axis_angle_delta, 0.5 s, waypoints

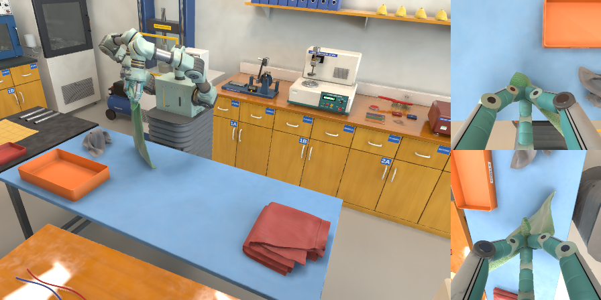R 412 -58 403, 26 0 -97, -85 48 -22, 4, tips 0 -10 147, 9 6 146, -8 5 147. L 567 98 401, 29 0 -96, 49 -86 15, 0, tips 0 5 146, 4 -3 146, -12 -7 146. Base. Camera 1631 1059 940, -79 -35 -50, -44 90 5

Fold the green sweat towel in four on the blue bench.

right position: -0.4 0.2 0.7; rotation: 0.08 -0.30 -0.95 1.1; gripper: 4.3; thumb: 0.0 3.4 -2.5; index: -3.7 -2.2 -3.7; middle: 3.7 -2.3 -3.9
left position: 0.3 0.4 0.8; rotation: 0.41 -0.67 -0.62 1.5; gripper: 4.4; thumb: 0.0 -3.0 -2.4; index: -3.5 2.1 -3.8; middle: 3.7 2.2 -3.5
base: 0.0 0.0 0.0
